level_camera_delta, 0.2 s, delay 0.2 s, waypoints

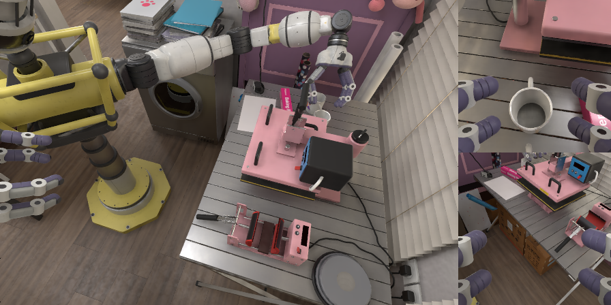R -432 504 301, 73 54 42, 56 -11 -82, 123, tips 29 -75 234, 29 74 234, -29 74 234, -29 -74 234. L 469 779 850, -10 74 -67, -99 0 15, 94, tips 29 60 235, 29 -60 235, -29 -60 235, -29 60 235. Camera 949, 2 82 58, 100 -2 0

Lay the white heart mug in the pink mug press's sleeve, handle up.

R500500500500500500501t500500500i500500500m500500500r500500500 L503522498500500500483t500495499i500507499m500507499r500493499
